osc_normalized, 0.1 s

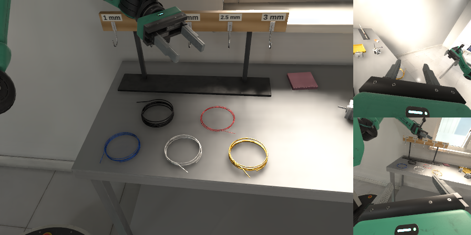R 530 -21 945, -31 94 -16, 89 34 31, 110. L 487 455 1069, 78 -57 -25, -57 -82 8, 62. Camera 656 -82 1427, -26 66 -71, 95 29 -8

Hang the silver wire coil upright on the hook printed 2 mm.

[0.000, 0.000, 0.000, 0.000, 0.000, 0.000, -1.00, 0.004, -0.081, -0.059, 0.044, 0.064, 0.000, 0.57]
